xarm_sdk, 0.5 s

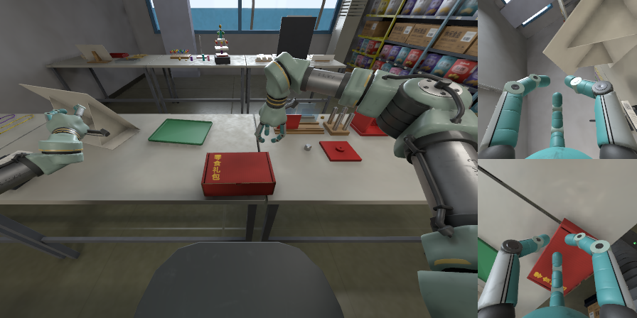R 610 -108 162, 20 1 -98, -98 -3 -20, 29, tips 0 -23 146, 20 12 147, -20 11 146. L 644 603 240, 86 51 4, 7 -3 -100, 28, tips 0 22 146, 19 -11 146, -19 -11 147. Base. Head 0 42. Camera 109 2 511, 73 0 -68, 0 -100 0
right.set_servo_cartesian([610.2, -108.1, 162.0, -168.2, 0.0, -88.3])
right.set_gripper_position(176)
right.move_thumb(0.0, -22.7, 146.4)
right.move_index(19.6, 11.5, 146.8)
right.move_middle(-19.8, 11.1, 146.2)
left.set_servo_cartesian([643.6, 602.8, 240.3, -87.6, -3.3, -59.4])
left.set_gripper_position(167)
left.move_thumb(0.0, 22.0, 146.4)
left.move_index(18.8, -11.0, 146.1)
left.move_middle(-19.0, -11.0, 146.7)
base.move(0.0, 0.0, 0.0)
head.move(0.0, 42.5)

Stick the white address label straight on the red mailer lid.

right.set_servo_cartesian([610.2, -108.1, 161.7, -168.2, 0.0, -88.3])
right.move_thumb(0.0, -22.8, 145.7)
right.move_index(20.0, 11.6, 147.3)
right.move_middle(-20.1, 11.2, 146.3)
left.set_servo_cartesian([559.6, 698.7, 187.0, -99.0, -2.1, -36.2])
left.move_thumb(0.0, 22.2, 146.4)
left.move_index(19.1, -11.1, 146.2)
left.move_middle(-19.3, -10.7, 146.2)
base.move(0.0, -0.1, 0.0)
